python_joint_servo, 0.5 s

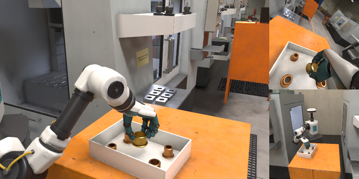R joints 47 50 100 67 -101 -3, 510 -418 81, 5 7 -100, 94 34 7, 31, tips 16 27 124, 21 72 125, 4 74 125, -12 66 122, -27 68 110. Torso joints 380. Camera 288 -1019 452, 31 89 -34, 95 -33 1
arm.servo_j([0.820, 0.881, 1.746, 1.173, -1.765, -0.047])
arm.gripper.move(0.031)
arm.move_thumb(0.016, 0.027, 0.124)
arm.move_index(0.021, 0.072, 0.125)
arm.move_middle(0.004, 0.074, 0.125)
arm.move_ring(-0.012, 0.066, 0.122)
arm.move_little(-0.027, 0.068, 0.110)
torso.move(0.380)

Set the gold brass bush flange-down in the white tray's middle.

arm.servo_j([0.796, 0.880, 1.773, 1.169, -1.753, -0.030])
arm.gripper.move(0.016)
arm.move_thumb(0.017, 0.043, 0.119)
arm.move_index(0.020, 0.061, 0.123)
arm.move_middle(0.004, 0.066, 0.123)
